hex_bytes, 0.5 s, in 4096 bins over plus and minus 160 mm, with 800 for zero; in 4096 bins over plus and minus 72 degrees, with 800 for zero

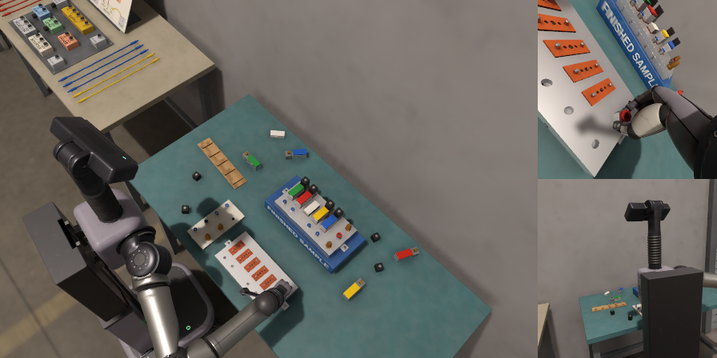R 82 1426 397, -2 100 -2, 63 3 78, 7, tips 12 25 104, 13 53 106, 5 37 54, -9 35 48. Base. Camera 2323, 3 86 51, 100 -4 0

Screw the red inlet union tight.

80E80A80680F804E4AFFF800800800800800800800800800800800800800800800
